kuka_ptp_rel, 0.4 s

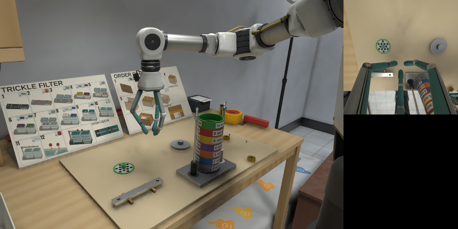R joints 56 55 -59 95 -108 94 4, 504 -276 967, -1 0 -100, -87 -50 1, 22, tips 0 -18 199, 15 9 198, -15 9 198. Torso joints 482. Base. Camera 204 441 1301, 29 -90 -33, -95 -31 2

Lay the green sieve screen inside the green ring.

PTP_REL {A1 0.74, A2 -10.37, A3 -2.16, A4 -14.32, A5 -4.41, A6 -3.80, A7 -3.83}
GRIP(25.9)
SET_thumb({thumb_x 0.0, thumb_y -2.5, thumb_z 0.8})
SET_index({index_x 3.2, index_y 1.3, index_z 1.2})
SET_middle({middle_x -2.6, middle_y 1.3, middle_z 1.2})
